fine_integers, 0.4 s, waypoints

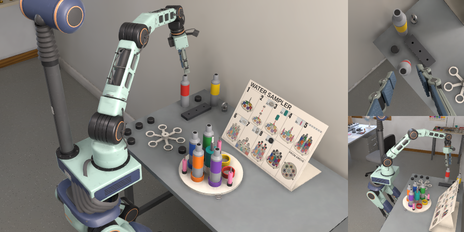R 622 254 235, 17 -10 -98, -45 -89 1, 49. Base. Camera -561 -1100 1264, 51 62 -59, 77 -64 0
62234,25404,23502,29887,-7169,2916,4905,0,0,0

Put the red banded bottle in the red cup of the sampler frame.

62726,26158,21948,30085,-6831,3116,4904,3,-7,1
